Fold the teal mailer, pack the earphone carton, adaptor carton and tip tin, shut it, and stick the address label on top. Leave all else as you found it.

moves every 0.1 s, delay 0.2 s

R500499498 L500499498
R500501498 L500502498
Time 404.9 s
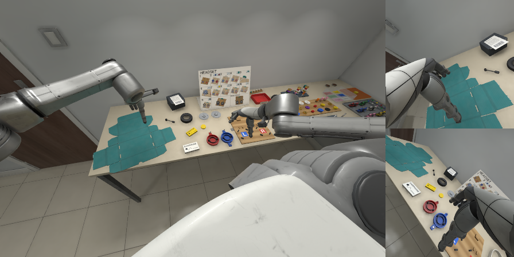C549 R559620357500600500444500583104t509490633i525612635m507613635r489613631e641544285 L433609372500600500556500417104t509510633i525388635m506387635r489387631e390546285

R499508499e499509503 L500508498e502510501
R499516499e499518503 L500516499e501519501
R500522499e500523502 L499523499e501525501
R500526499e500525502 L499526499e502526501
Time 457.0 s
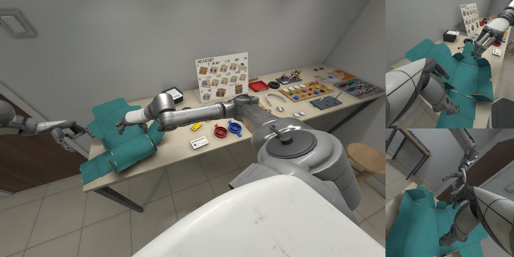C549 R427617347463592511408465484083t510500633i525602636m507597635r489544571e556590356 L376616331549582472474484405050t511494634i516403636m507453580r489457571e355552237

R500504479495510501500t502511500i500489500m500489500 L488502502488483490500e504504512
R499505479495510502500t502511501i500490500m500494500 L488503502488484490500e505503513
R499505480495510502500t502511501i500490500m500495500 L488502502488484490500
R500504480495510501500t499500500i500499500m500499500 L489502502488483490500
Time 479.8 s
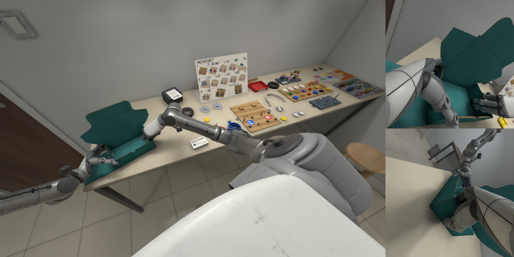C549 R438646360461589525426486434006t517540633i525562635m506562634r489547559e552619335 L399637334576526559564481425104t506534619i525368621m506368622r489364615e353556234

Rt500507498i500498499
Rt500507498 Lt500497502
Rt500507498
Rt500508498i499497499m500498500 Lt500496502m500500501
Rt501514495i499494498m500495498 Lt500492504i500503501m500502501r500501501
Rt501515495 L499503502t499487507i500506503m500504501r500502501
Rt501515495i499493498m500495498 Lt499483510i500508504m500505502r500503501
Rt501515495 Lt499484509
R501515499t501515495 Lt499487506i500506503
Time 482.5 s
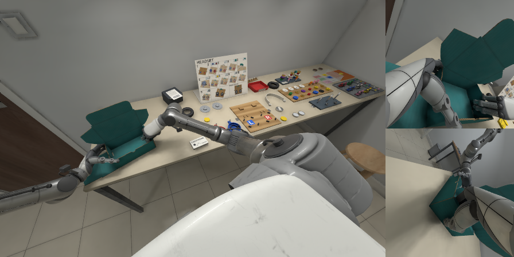C549 R438646360461589525426486434005t517540633i525561635m506562634r489547559e552619335 L399637335576526559564481426104t507524627i524373624m506372624r489368618e353556235

R501522499t501513496 Lt499501500i500501501m501500501r500499500
Rt501513496 Lt499501499
Rt501513496 Lt499501499i500501501m500499500
Rt501513496 Lt499502499r500501500
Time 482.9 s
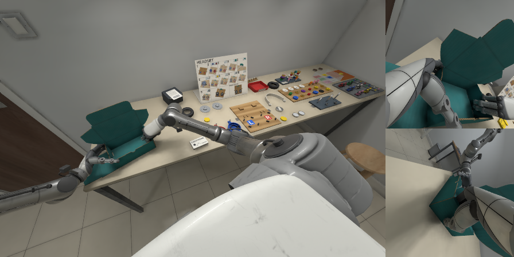C549 R437646361461589525426486434005t517540633i525561634m507561633r489547559e552619335 L399637335576526559564482425104t507526626i524372624m507372625r489367618e353557235

Rt501513496 Lt499501499i501500500
Rt501511497i500496499m500497499
Rt500509497i500497499m500498499 Lr500499500
Rt500507498i500498499m500499500 Lt500497502m500501500
R501523499t500506498 Lt500494503i500503502
R501524499t500505499i500499500m500500501 Lt500494503r500501500
Rt500505499 Lt500495502m500501500
R502525499t500505499r500499502 Lt499496502
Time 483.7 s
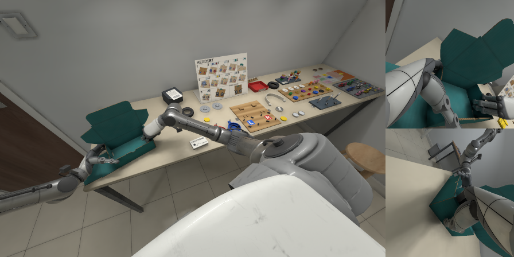C549 R437646361461588525426486434006t517539633i525561634m507562634r489547559e552619335 L399637335576526559564482425104t506529624i524371624m506371625r489367618e353557235

R502525500t500505499r500499503 Lt499497502
Rt500505499i500499500 Lt499497501r500499500
Rt500505499r500499504 Lt499498501i501502501
Rt500505499m500501500 Lt499498501
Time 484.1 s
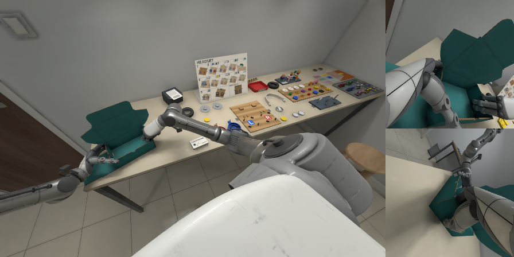C549 R437646361460588525426486434007t517538634i526562635m507562635r489547559e552619335 L399637335576526559564482425104t507528625i524371624m506372625r489368618e353557235

Rt500505499 L500501501500500500500t500497502r500501500
Rt500505499 Lt500497501
Rt500505499r500499504
Rt500505499 L500501502
Ri499499499 Lt499499501i500503502m500501501r500499500
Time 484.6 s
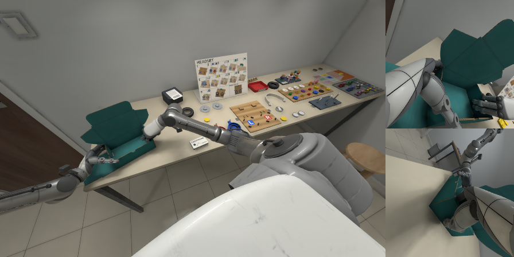C549 R437646361460588525426486434008t517538634i526562635m507563635r489547559e553620335 L399637335576526559564481425104t507526626i524371624m506372625r489368618e353556235

R502521499t501509497i499497499m500498499 Lt500499501i500501501
R503515499498501497500t501513496i499495498m500496498r500499503 Lt500499500i500499500m500499500r500501500
R503508498t501513496r500500502 L501502502t500501499i500499499m500499499r500500499
R503502498498501498500t501513496i499494498m500495498 L501503501501500501500t500501499m500498498r500499499
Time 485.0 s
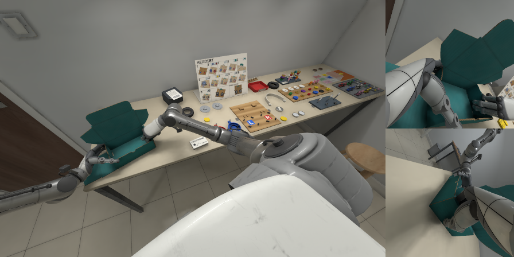C549 R437646361460588525426486434007t517539634i525562635m507563635r489547559e553619335 L398637335576526559564481425104t507526627i524371624m506372625r489367618e353557234

R503499497t501513496r500500501 L501503499t500501500i500499498m500498498r500498498
Rt501513496 L502503498t500502499i500498498m500498498r500497498
Rt501513496m499495498 L502503498t500502494i500496496m500496496r500496497
Rt501508497i499495499m499497499 Li500496497m500497497r500498498
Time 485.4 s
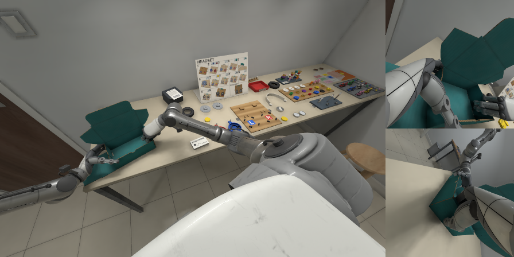C549 R439645359463589525425486435005t517540634i525562635m507562634r489547560e554619334 L399637334576526559564481426104t507528625i524370623m506370624r489366617e354556233

Rt501508497 L501503499502500501500t501495498r500500499
Rt501509497 Lt501494502r500502501
Rt501509497i499496498 Lt501495501r500502502
Lr500502502
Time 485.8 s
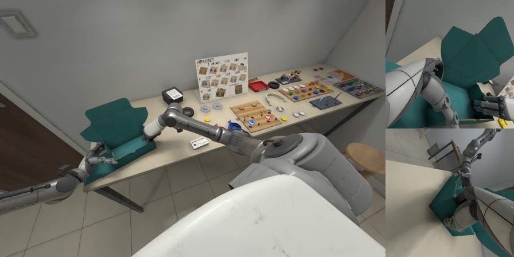C549 R439645359463589524425486435006t517540634i525562635m506562635r489547561e554619334 L399637334577527558564481425104t506532619i524365619m506366620r489364614e354556233

Rt501510497 Lr500502502
R500500500 Lr500502502
hold
Lt500498500i500501501r500503502
Rt501510497 Lm500501501
Rt501510497 Li500502501
Rt500510497 L502504500
Rt500510497i500495499 L502504499t500498500r500503502
Rt500510497 L503503498
Rt500510497 L504503497
Rt500510497 Lr500504502
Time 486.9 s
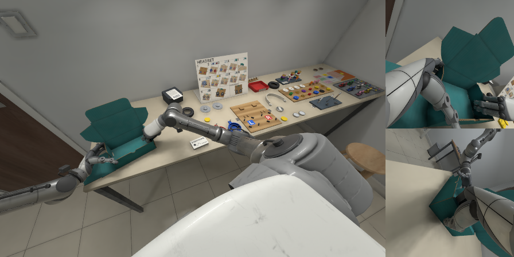C549 R439645359463589524425486435006t517540634i525562635m506562635r489547561e554619334 L399637334576527559564481426104t507530620i524366619m506366621r489365616e353556233

Rt500511497 Lm500501500
Rt501511496i498495498m500496498 Lt500500499r500505502
Rt501511496
Rt501511496r500500499 L503504498
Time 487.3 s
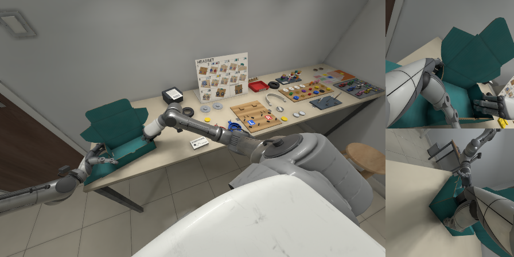C549 R439645359463590524425486435005t517540634i526561635m507562635r489547561e554619334 L400637333576527559564481425104t507530621i524366620m506366620r489365616e354556233

Rt500511497 Lr500506502
Rt500511497 L504504497t500501499
Rt501513496i499494498 L505504496
Rt501514495m500496498 L505504495i501501501
R501501500t501513495 L505504495r500506503
Rt501513495 Lr500507504
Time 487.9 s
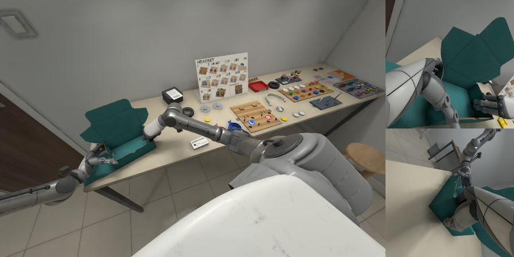C549 R439645359463590524425487435005t517540634i525561635m507561634r489547560e554619334 L400637333576527559564481425104t507531620i524366619m506366620r489365615e354556233

Rt500513495
Rt500513496 Lr500508505
Rt500513496 Lm500502500r500509505
Rt500513496 Li500501500
R501502499t500512496 Lr500510505
R501504499t500512496 Lm500502501
R502506499t500512496
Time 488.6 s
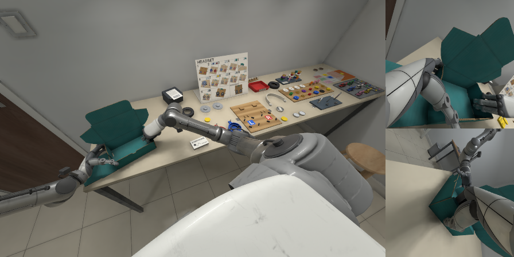C549 R439645359463590524425487435005t517540634i525561635m507561634r489547560e554619334 L400637332576527559564481426104t507531620i525366620m506366620r489364615e354555232

R502508499t500512496 Lr500511505
R502509498t500512496 Lt500499501i499500501
R503511498t500512496m499496499 Li499500500r500511506
R503512498t501512496i500495498 Lt500498501r501512506
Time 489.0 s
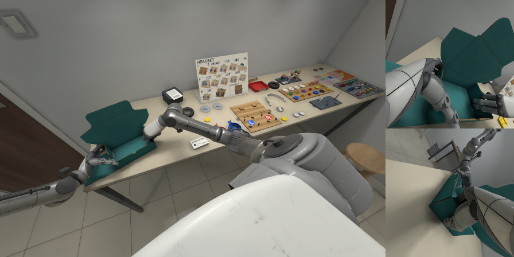C549 R439646359462589525425486435005t517540634i525561635m507561634r489547560e554619334 L400637332576527559564481426104t506532620i525366620m506366620r489364615e353556233

R503513498t501512496 L503503498
R503514498t501512496m500496498 Li500499500
Rt501512496
Rt501512496 Lm500501501r500512506
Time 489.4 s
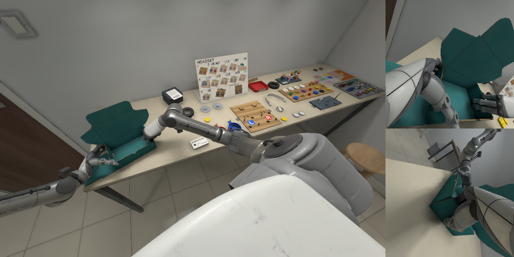C549 R439646359462589525425486435005t517540634i526561635m506561635r489548560e554620334 L400637332576527559565481426104t506532619i524366620m506367620r489365616e353556233

Rt501512496 Lr500513506
Rt501508498i499497499m500497499 Lt500501500i501499499m500499500r500511504
R503514498t500502500i500499500m500499500 L502503501501501500500t499506496i501495495m500494495r501506501
R503515498t500499500i500501500m500501500r500500501 L501502503500501499500t499509494i501492492m500490491r501502498
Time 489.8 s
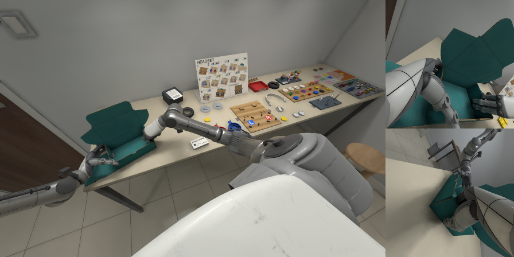C549 R439646359462589525425486435005t517540634i526561635m507561634r489548560e554620334 L400637333576527559565481426104t506532620i524365620m506367621r488365616e353556233

R503516498r500500501 L500500503498502497500t499508494m500492493r501499497
Ri500501500m500501500 L498497502495503496500t499507495r500496496
R503513499t500500499i500502500m500502500 L493492499492503495500t500504497r500495496
R503511499499500499500t500497500i500504500m500504500 L488488496489503494500t500501499r499493496
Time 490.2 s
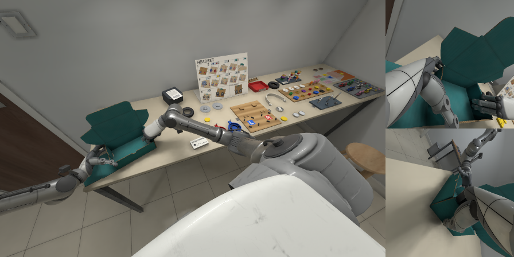C549 R439646359462589525425486435008t516538634i526562635m507562635r489548560e554620334 L400637333578526557563477425104t506539615i525358612m506357613r490366613e353555233

R503509499t499493500i500507500m500507500r500498503 L483486492486504493500r499494497
R503507499t498490500i500510500m500510500r500496508 L479483490483504494500t500500499
R502505499500500499500t498489500i500512501m500511501r500497507 L479481490480504498500
R501503499t498491500i500510501m500510501r499498511 L482479492478504502500
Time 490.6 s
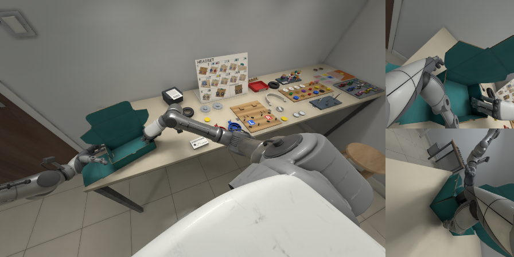C549 R439646359462589525425486435019t516533634i526568635m507568635r489547561e555620333 L394633330583528548556457429104t506539615i525357612m506357613r489358609e352548229

R500501499i500506500r499499510 L485478495476504507500
R500500499r500500511 L487477496475504511500
R500499499r500501509 L488476496473504513500e528439537
R501497499500500500500 L488477496474504512500e527455531
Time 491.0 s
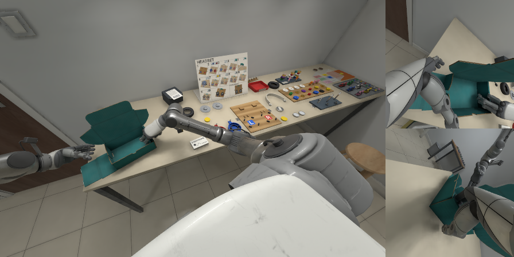C549 R439645359462589525425486435040t514523634i526579636m507579636r489543570e555619333 L387625326583545532555438444104t506538615i525357612m506357613r488357608e354527232

R500491499r500500504 L492485497484503508500e518476521
R500482499r500500499 L499494499494502504500e507493510
R500473499r500500495 Le501502505
R499468498500500499500r500500494
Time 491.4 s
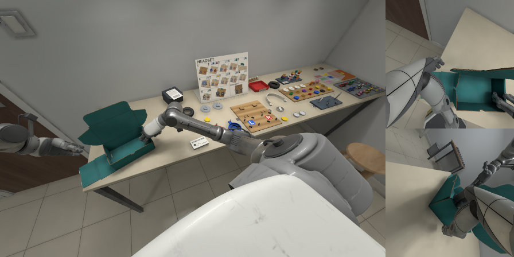C549 R439642358462589525425486435041t514522634i526579635m507580636r489543578e555619333 L382618324577562513562431461104t506538615i525357612m506357613r488357608e364507243

R496470497499501496500r500500496
R491475495496501492500
R482485491492501486500 L500500499
R475495488489502479500e446479518
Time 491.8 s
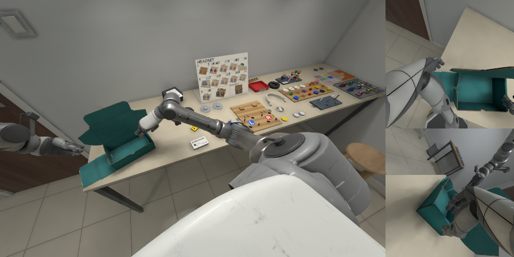C549 R438630357466591524424488436041t514522634i526579635m507580636r489544572e552614339 L382618324577563512562432461104t506538615i525357612m506357613r488357608e365506243

R470501485488503475500
R470502485488503476500
R482500490493502485500
hold
